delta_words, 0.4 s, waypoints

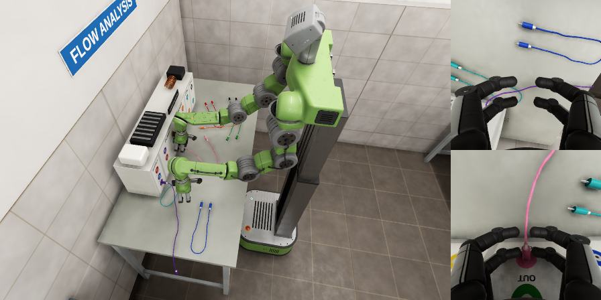R -265 1226 1004, -11 99 2, -17 0 -99, 14, tips 19 -16 131, 18 14 130, -18 16 130, -18 -16 129. L -195 1147 635, 0 100 0, 7 0 -100, 26, tips 18 21 130, 18 -21 131, -18 -21 131, -18 21 130. Base. Camera 1284, 0 78 63, 100 0 0

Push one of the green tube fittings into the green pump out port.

R right 47 up 38 away 4 ccw 8 tipright 2 open 13t500495500i500509501m500506502r500494502 L right 0 cw 1 close 1t500500499i500500500m500500500r500500500 B500500500
